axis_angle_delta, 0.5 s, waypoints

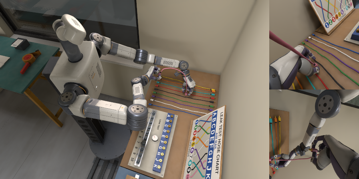R 505 170 267, 88 27 -40, -20 96 20, 0, tips 17 37 104, 26 57 109, 6 46 62, -10 44 56, -22 42 51. L 704 192 35, -14 -24 -96, -80 60 -3, 17, tips 15 -24 125, 15 -69 126, 7 -43 74, -10 -40 66, -22 -39 60. Base. Camera 506 -632 1203, -15 57 -81, 99 14 -8

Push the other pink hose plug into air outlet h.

right position: 0.0 0.0 0.0; gripper: 0.0; thumb: 0.4 1.0 -0.5; index: -0.5 -1.3 -1.0; middle: 0.0 0.0 -0.1; ring: 0.0 0.0 0.0; little: 0.0 0.0 0.0
left position: 0.0 0.0 0.0; rotation: 0.95 0.24 0.18 0.1; gripper: 1.7; thumb: 0.0 -0.1 0.0; index: 0.0 0.0 0.0; middle: 0.0 0.0 0.0; ring: 0.0 0.0 0.0; little: 0.0 0.0 0.0
